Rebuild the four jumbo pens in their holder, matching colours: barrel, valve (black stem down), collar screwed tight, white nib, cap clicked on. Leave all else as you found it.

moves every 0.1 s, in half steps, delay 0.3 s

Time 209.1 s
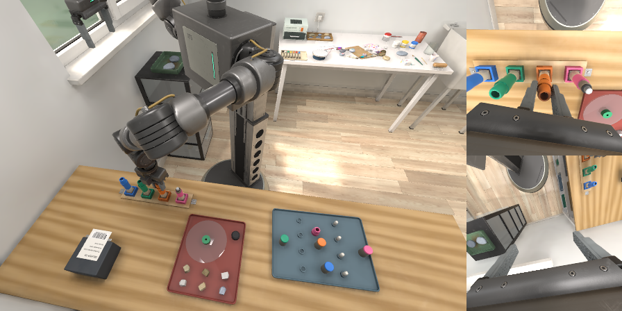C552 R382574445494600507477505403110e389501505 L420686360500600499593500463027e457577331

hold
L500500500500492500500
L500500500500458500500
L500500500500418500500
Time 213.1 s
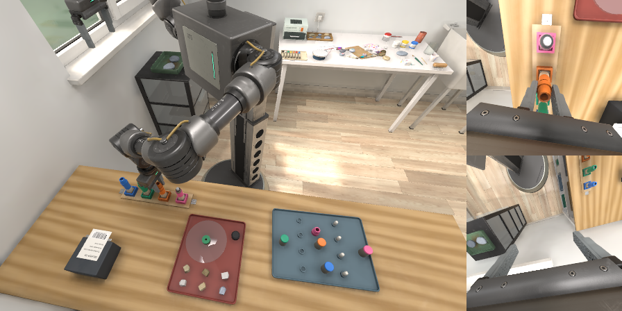C552 R382574445494600506477505403110e389501505 L420686360500600500458500409027e463593327

L500500500500616500500
L500500500500616500500e491476505
L500500500500616500500
L500500500500618500500e487472509
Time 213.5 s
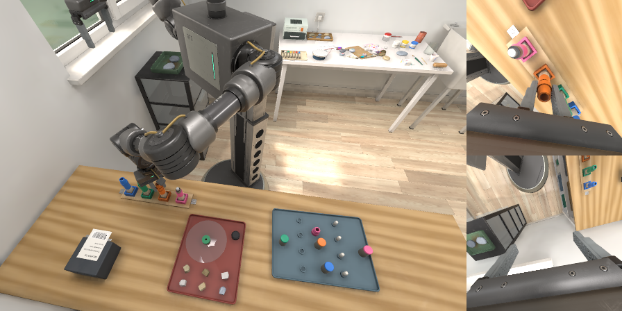C552 R382574445494600506477505403110e390501505 L420686360500600500406500466027e462589327

L500500500500618500500
L500500500500618500500
L500500500500616500500
L500500500500618500500e487470511
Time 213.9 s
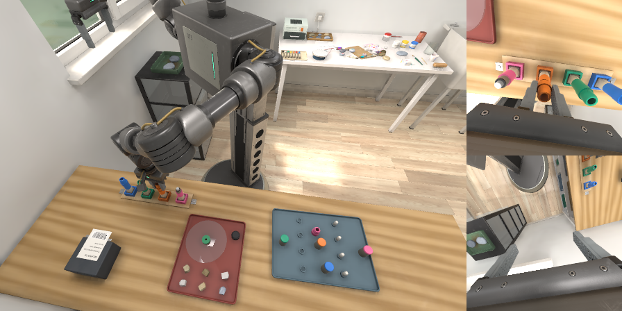C552 R382574445494600507477505403110e389501505 L420687360500600500410500544027e460584329

L502500500500618500500e493482505
L502500500500618500500
L500500500500616500500e500500500
L500500500500616498500e498504502
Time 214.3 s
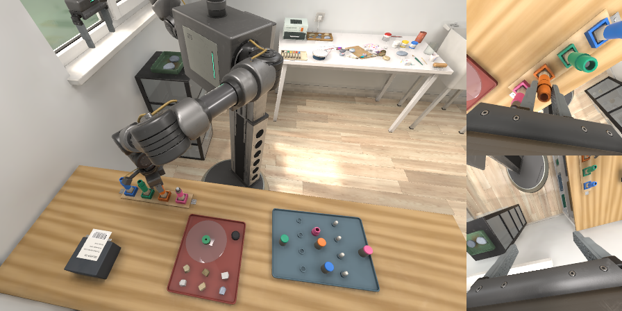C552 R382574445494600506477505403110e389501505 L420687360500600500470500596027e458579330

L500500500500618500500
L502500500500618500500e502506498
L502500500500618500500
L500500500500618500500e502506498
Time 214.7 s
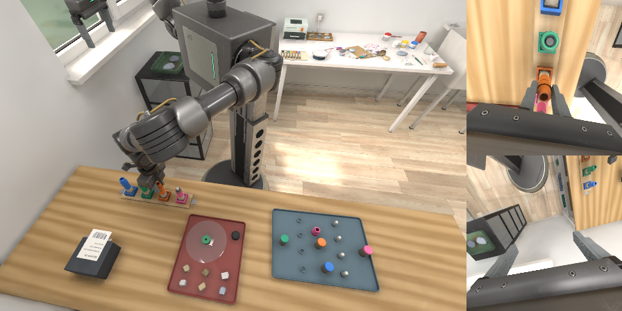C552 R382574445494600507477505403110e389501505 L420687360500600500547500588027e458579331

L500500500500618498500
L500500500500618500500
L500500500500616500500
L500500500500610500500
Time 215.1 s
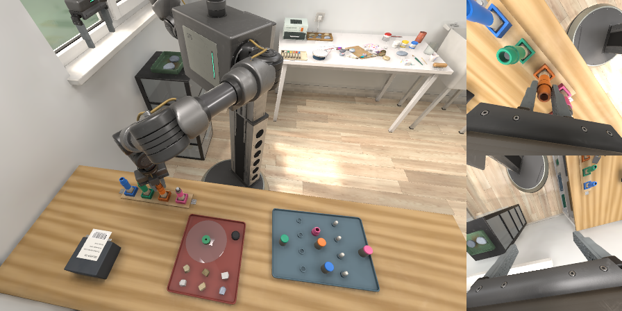C552 R382574445494600507477505403110e389501505 L420687360500600500597500526027e458579330

L500500500500572500500
L500500500500532500500
hold
hold
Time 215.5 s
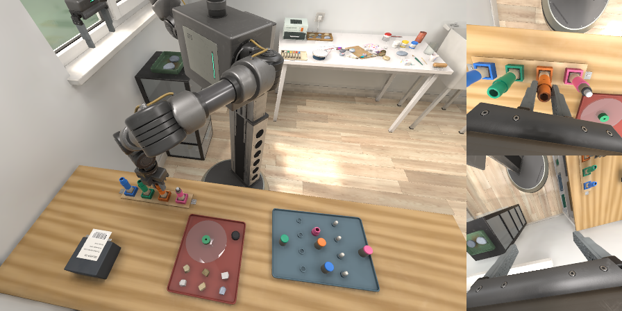C552 R382574445494600506477505403110e389501505 L420687360500600500591500458027e456576332

hold
L500500500500498500510
hold
hold
hold
